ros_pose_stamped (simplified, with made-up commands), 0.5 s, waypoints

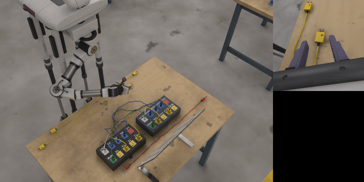R 501 103 55, -26 78 -57, 95 32 0, 46. Base. Camera 1511 -815 1649, -45 45 -77, 70 71 1
pose: {position: {x: 0.5008, y: 0.1026, z: 0.0553}, orientation: {x: -0.518, y: -0.719, z: -0.272, w: 0.375}}
gripper: {position: 0.0458}
base: {forward: 0.0000, left: 0.0000, turn_left: 0.000}

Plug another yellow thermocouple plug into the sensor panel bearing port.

pose: {position: {x: 0.4878, y: 0.1398, z: 0.0134}, orientation: {x: -0.514, y: -0.721, z: -0.271, w: 0.377}}
base: {forward: 0.0000, left: 0.0001, turn_left: 0.000}
